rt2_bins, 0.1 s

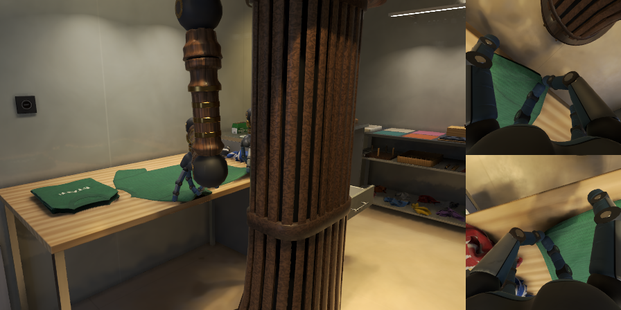R 527 -488 854, 0 0 -100, 86 51 0, 0, tips 0 -10 176, 115 0 177, 2 6 173, -115 0 177. L 399 13 851, 0 0 -100, -100 -2 0, 0, tips 0 11 175, 115 0 177, 0 -8 173, -115 0 177. Base. Camera -663 853 1319, 69 -69 -22, -71 -71 0

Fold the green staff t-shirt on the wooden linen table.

0 123 128 128 128 128 128 255 128 128 128 128 128 128 128 128 128 128 128 128 123 128 128 128 128 128 255 128 128 128 128 128 128 128 128 128 128 128 128 128 128 128
